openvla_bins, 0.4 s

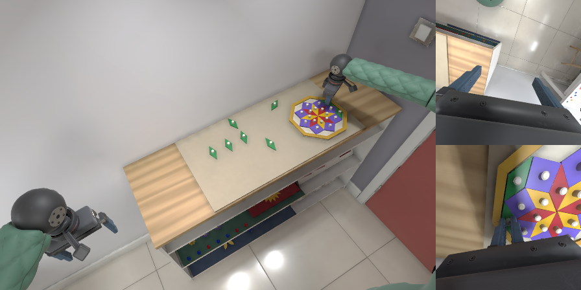R 524 -210 1262, 8 57 81, -60 68 -42, 11. L -321 246 675, 8 58 81, -83 49 -27, 110. Base. Camera 990, -8 -57 -82

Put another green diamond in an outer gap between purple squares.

128 128 128 128 128 128 53 128 128 128 128 128 128 255 128 128 128
